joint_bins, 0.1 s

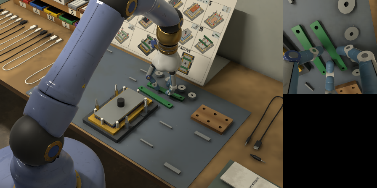R joints 1 42 7 89 -6 50 64, 581 34 26, 0 0 -100, 56 -83 0, 30, tips 0 -23 146, 20 12 146, -19 12 146. Torso joints 474. Base. Camera -268 -530 865, 60 47 -65, 63 -78 2

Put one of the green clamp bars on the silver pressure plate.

127 129 127 128 127 127 130 55 128 128 128 128 128 128 128 128 128 128 128 128 128
